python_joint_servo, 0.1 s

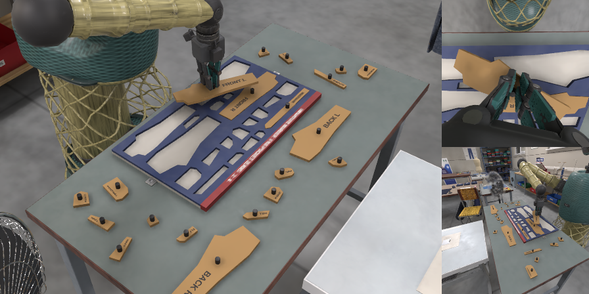R joints 127 37 61 134 -72 -67 -73, 500 -67 68, 1 1 -100, 36 93 1, 11. Torso joints 490. Base. Camera 1214 -1047 996, -40 58 -71, 83 56 -1
arm.servo_j([2.213, 0.653, 1.059, 2.339, -1.258, -1.167, -1.283])
arm.gripper.move(0.011)
torso.move(0.490)
base.move(0.000, 0.000, 0.000)

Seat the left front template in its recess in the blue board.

arm.servo_j([2.237, 0.803, 1.026, 2.403, -1.286, -1.231, -1.496])
arm.gripper.move(0.000)
